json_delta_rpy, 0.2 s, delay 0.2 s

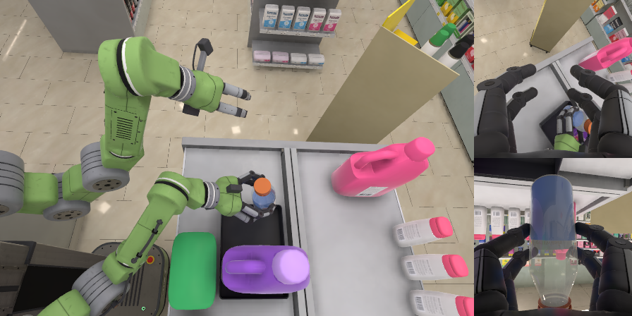R 667 224 168, 88 12 -47, -16 99 -4, 52, tips 19 -34 146, 18 34 146, -18 31 146, -18 -30 146. L 573 396 341, 62 35 -70, 74 -54 39, 44, tips 19 30 147, 18 -30 147, -18 -30 146, -18 29 146. Camera 548 33 799, 7 43 -90, 100 0 7

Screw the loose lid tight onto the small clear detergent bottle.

{"right": {"position": {"x": 0.4, "y": -7.7, "z": -6.2}, "rotation": {"roll": 0.1, "pitch": 2.3, "yaw": -3.8}, "grip": 0.29, "index": {"index_x": 0.0, "index_y": 1.0, "index_z": 0.0}}, "left": {"position": {"x": -27.8, "y": 28.1, "z": -1.2}, "rotation": {"roll": -0.9, "pitch": -3.3, "yaw": 5.5}}}
